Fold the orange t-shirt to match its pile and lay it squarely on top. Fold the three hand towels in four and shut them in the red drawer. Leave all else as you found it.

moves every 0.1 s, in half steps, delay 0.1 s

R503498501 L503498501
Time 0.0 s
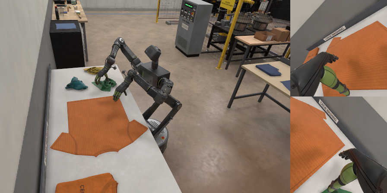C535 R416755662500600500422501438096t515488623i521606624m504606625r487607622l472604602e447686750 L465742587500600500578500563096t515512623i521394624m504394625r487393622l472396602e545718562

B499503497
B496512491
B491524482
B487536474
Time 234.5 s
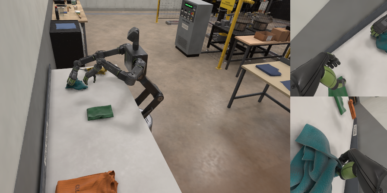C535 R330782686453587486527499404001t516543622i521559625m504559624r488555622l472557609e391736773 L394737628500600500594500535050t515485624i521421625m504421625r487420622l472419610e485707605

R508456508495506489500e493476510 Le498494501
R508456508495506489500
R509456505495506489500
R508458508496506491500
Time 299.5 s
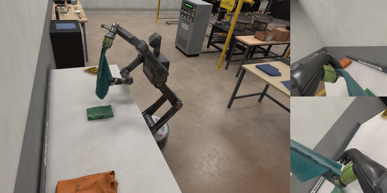C535 R432747646444500417417501556049t515515624i521579626m504579625r487579622l472581609e463769741 L429653632474584452500550587000t514457623i522442625m504442625r488448622l473446609e505654645

Rt501508499i500496499m500498499r500497500l501498500
Rt500503500i500498500m500499500r500497500l500497500
Rt501510499i500495500m500497500r500496500l500496500
R504498498t500501500i500499500m501500500
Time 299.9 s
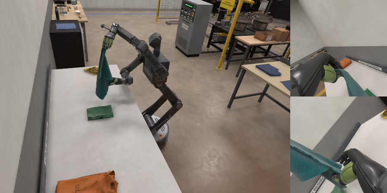C535 R432747646444500417417501556042t515520624i521576625m504577625r487576622l473578609e463769741 L428653632474584452500550587000t514457623i522442625m504442625r488448622l473446609e505654645

Rt500509499i500495500m500497500r500496500l500496500
Rt499498501i500499500m500499500r500497500l500497500
Rt500504500i500496500m500498500
Rt500496501i500499500m500497500r500501500l500501500
Ri500501500r500502500l500502500
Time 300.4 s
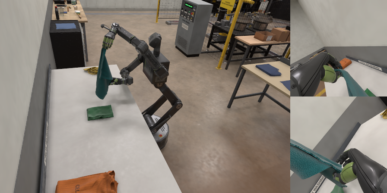C535 R432748646444500417417501556034t515525624i521572625m504575625r487570622l472572609e463769740 L429653632474584452500550587000t514457623i522442625m504442625r488448622l473446609e505654645

Rt500499500i500499500m500495500r500499500l500499500
R502498499t500504499i500498500m500501500r500496500l500496500
Rt500501500m500498500r500498500l500498500
Rt500505500i500498500m500499500r500496500l500496500
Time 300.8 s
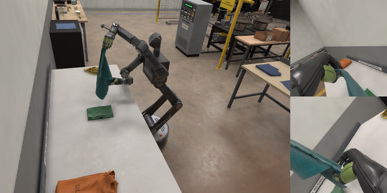C535 R432748646444500417417501556032t515523624i521571625m504571625r487571622l472573609e463769740 L428653632474584452500550587000t514457623i522442625m504442625r488448622l473446609e505654645

Rt500501500i500497500m500496500r500499500l500499500
Rt500502500i500498500m500499500r500496500l500496500
R504496498t500509498i500494499m500497500r500497500l500497500
Rt500502500i500499500m500499500r500496500l500496500
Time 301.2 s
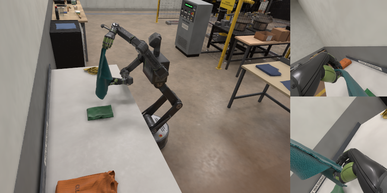C535 R432748646444500417417501556026t515527624i521567625m504569625r487567622l472569609e463769740 L428653632474584452500550587000t514457623i522442625m504442625r488448622l473446609e505654645

Rt500507498i500496499m500498499
Rt500497501i500500501m500497500r500501500l500501500
Rt500502500i500498500m500499500r500499500l500499500
Rt501508498i500495499m500498500r500498500l500498500
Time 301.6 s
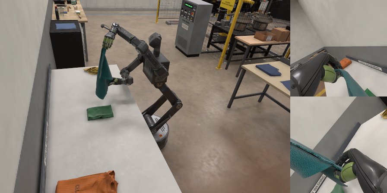C535 R432747645444500417417501556018t515533623i521564625m504567625r487563622l472565609e463769740 L429653632474584452500550587000t514457623i522442625m504442625r488448622l473446609e505654645

Rt501515496i500492498m500496499r500496500l500496500
Rt501513496i500493498
R502498499t501511496i500494498m500495499r500498500
Rt501511496i499493498m500496499r500498500l500498500
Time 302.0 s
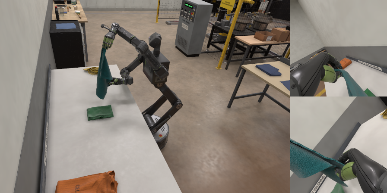C535 R432747645444500417417501556005t516541621i521559624m504563624r487561622l472563609e463769740 L428653632474584452500550587000t514457623i522442625m504442625r488448622l473446609e505654645

Rt501512495i499492497
R504498498m500497499r500498500l501498500
Rt501512495i500491497m500497499r500498500l501498500
hold
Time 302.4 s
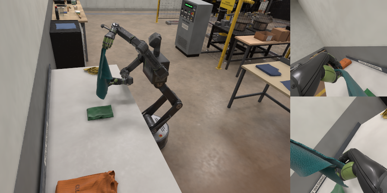C535 R432747645444500417417501556002t516542621i520559624m504560624r487558622l472560609e463769740 L428653632474584452500550587000t514457623i522442625m504442625r488448622l473446609e505654645

Rl500499500
R502498499t501513495i500490497m500497499
hold
Rr500499500l500499500
Rt501514494i499489496m501496499
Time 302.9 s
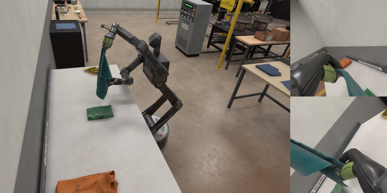C535 R432747645444500417417501556001t517543622i521559625m504559624r487556622l473558609e463769739 L429653632474584452500550587000t514457623i522442625m504442625r488448622l473446609e505654645

Rl500499500
Rr500499500
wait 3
Rt501513495i499489497
Rt500512495i499490497l500499500
Rt500511496m500497499
Rt500506498i500494498m500499500r500502500l500501500
Rt499495501i500501500m500503501r500507500l500507500
